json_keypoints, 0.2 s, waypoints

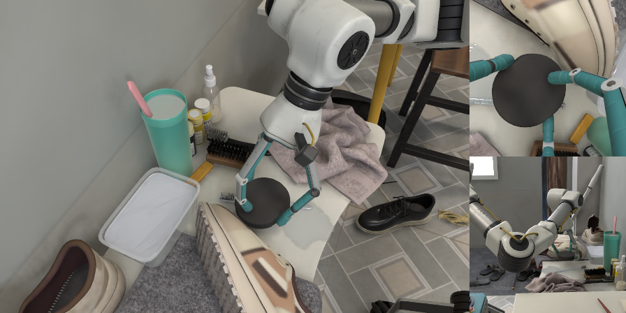R 580 -21 75, 21 31 -93, 98 -11 19, 61, tips 0 -51 199, 6 4 199, -45 27 200. Camera 474 302 599, 25 -59 -76, -93 -37 -2
{"arm": {"points": [554.0, -57.8, 186.7, 540.0, -16.4, 67.9, 619.3, -25.7, 83.0], "thumb": [0.0, -51.2, 199.3], "index": [6.1, 3.5, 199.4], "middle": [-45.3, 27.1, 199.5]}}

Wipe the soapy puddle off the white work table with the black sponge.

{"arm": {"points": [527.0, -52.6, 142.8, 519.8, -12.0, 25.2, 585.4, -19.8, 37.7], "thumb": [0.0, -48.9, 199.3], "index": [5.6, 3.3, 199.3], "middle": [-42.5, 24.3, 199.4]}}
